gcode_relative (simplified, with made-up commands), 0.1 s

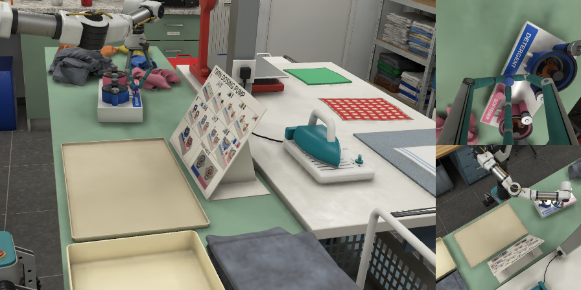R 640 75 98, 0 0 -100, -94 34 0, 19, tips 0 -15 200, 15 9 199, -14 8 199. Base. Camera 24 -1851 752, 42 82 -40, 90 -43 7

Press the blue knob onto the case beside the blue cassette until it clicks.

G91 G1 X0.3 Y-0.1 Z-2.2 A0.0 B0.0 C0.0 S4.3
